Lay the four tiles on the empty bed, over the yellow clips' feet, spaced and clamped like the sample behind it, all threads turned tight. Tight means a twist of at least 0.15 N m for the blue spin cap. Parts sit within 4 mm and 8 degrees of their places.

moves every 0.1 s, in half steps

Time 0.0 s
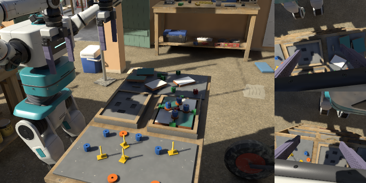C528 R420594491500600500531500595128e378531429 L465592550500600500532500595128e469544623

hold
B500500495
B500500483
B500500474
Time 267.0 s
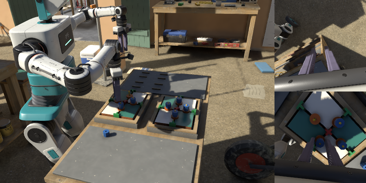C528 R473647511500600501526500403036e448587440 L477633645500600500564500577029e412576682

R500500500500390500500
R500500500500390500500
R500500500501390498500
R500498500501388498500e500490500
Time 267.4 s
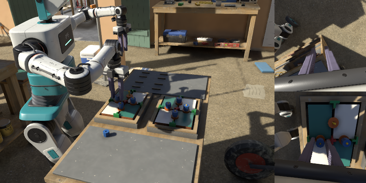C528 R473647511501600501593500464036e448587440 L477633645500600500564500577029e412576682

R500498500500388500500
R500500500500390500500
R500500500500390500500
R500500500500390500500
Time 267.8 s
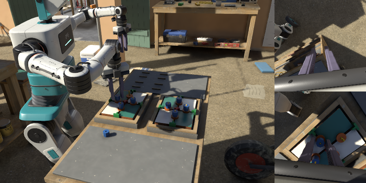C528 R473647511500600501589500545036e448585440 L477633645500600500564500577029e412576682

R500500500501390498500
R500500500501394498500
R500500500498420499500
R500500500498448499500
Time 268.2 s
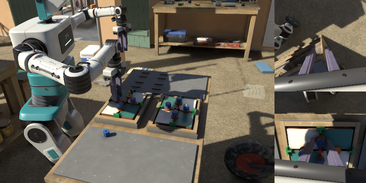C528 R473647511500600501541499591036e448585440 L477633645500600500564500577029e412576682

R500500500500460500500
R500500500500464500500
R500500500500464500500e499492497
R500500500500460500500
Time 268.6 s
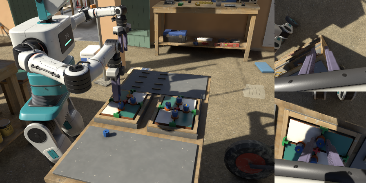C528 R473647511500600501517499599036e448585440 L477633645500600500564500577029e412576682

R500500500500434500500
R500500500500406500500
R500500500498392499500
R500500500499394497464
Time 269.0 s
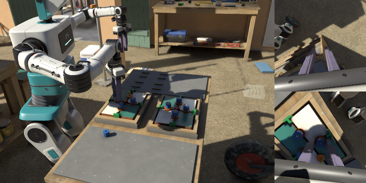C528 R473647511500600500446500584036e448584440 L477633645500600500564500577029e412576682

R500500500501420498500
R500500500500450500500
R500500500500476500500
R500500500500496500500
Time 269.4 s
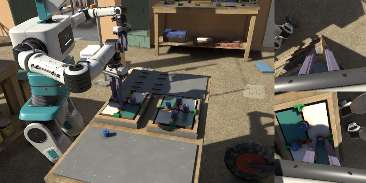C528 R473647511500600501422500562024e448584440 L477633645500600500564500577029e412576682

R500500500500516500500
R500500500500530500500
R500500500500536500500
R500500500500536500500
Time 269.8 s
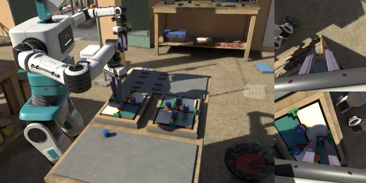C528 R473647511500600501437499578024e448584440 L477633645500600500564500577029e412576682

R500500500500536500500
R500500500500542500500
R500502500500568500500e499496497
R502502501502596501500
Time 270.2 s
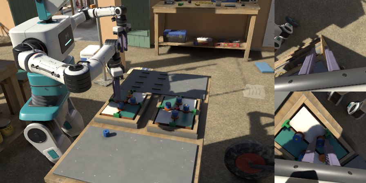C528 R472647511500600501476499597024e448584440 L476633645500600500564500577029e412576682

R502500501501608503500
R502500501501610503500
R500502500500610500500
R500502500501612498500
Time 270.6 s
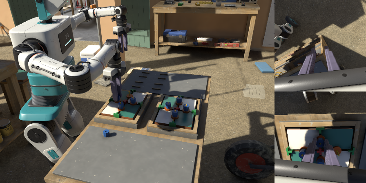C528 R472647511500600500556500583024e448585440 L476633645500600500564500577029e412576682

R500502500500612500500
R502502501502610501500e498498496
R502502501502610501500
R502502501500612500500
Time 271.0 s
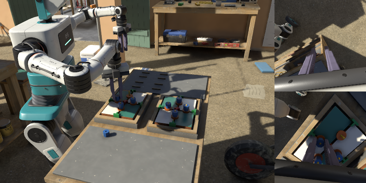C528 R472647511500600501599500514024e448585440 L476633645500600500564500577029e412576682

R502502501500612500500
R502502501501610498500
R502502501501610498500
R502502501501610498500
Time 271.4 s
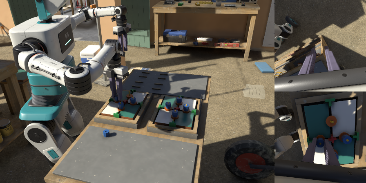C528 R472648511500600500577500436024e448586440 L476633645500600500564500577029e412576682

R503502499500610500500
R503502499502612501500e498500496
R503502499501612498500
R500500500498610499500
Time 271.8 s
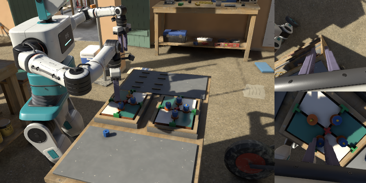C528 R472648511500600501503501400024e448587440 L476633645500600500564500577029e412576682

R502500501500610500500
R503502499500612500500
R501502498500612500500
R500502500500610500500
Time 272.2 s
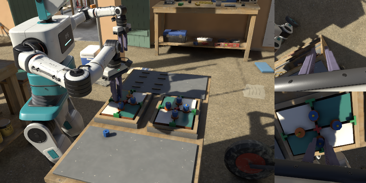C528 R473648511500600501428501431024e448589440 L476633645500600500564500577029e412576682

R500500500500610500500e500500500
R500500500499606502512
R500500500499580502500
R500502500500548500500
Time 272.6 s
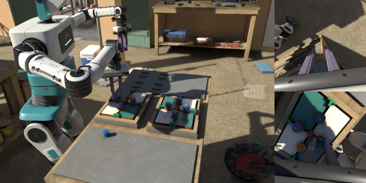C528 R473648511500600501400500491025e448589441 L477633645500600500564500577029e412576682

R500502500500522500500
R500500500500506500500
hold
hold
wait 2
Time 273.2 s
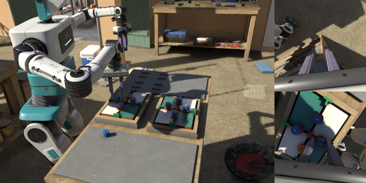C528 R473648511500600501400500497036e448589441 L477633645500600500564500577029e412576682

R500500500500456500500
R500500500500412500500
R500500500501396498500
R500500500501396498500
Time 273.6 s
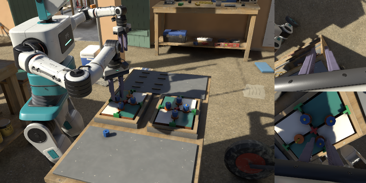C528 R473648511500600501421501439036e448589440 L477633645500600500564500577029e412576682

R500500500499396497500
R500500500498396499500e503488502
R500500500500396500500
R500500500500396500500
